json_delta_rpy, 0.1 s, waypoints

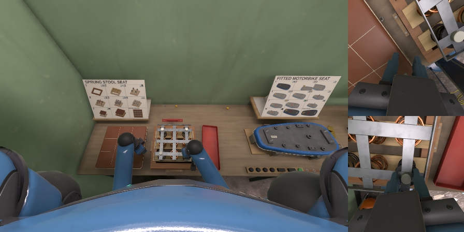R 329 -87 137, 16 5 -99, 25 -97 0, 31. L 350 198 151, 12 -12 -99, -71 -71 0, 31. Base. Head 0 58. Camera 100 0 946, 53 0 -85, 0 -100 0

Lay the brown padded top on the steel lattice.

{"right": {"position": {"x": 0.1, "y": 0.0, "z": 1.8}, "rotation": {"roll": -0.2, "pitch": -0.2, "yaw": 0.2}}, "left": {"position": {"x": 0.1, "y": 2.0, "z": -1.2}, "grip": 0.76}, "base": {"forward": -0.2, "left": 0.3, "turn_left": 0.0}, "head": {"pan": 0.3, "tilt": -0.1}}
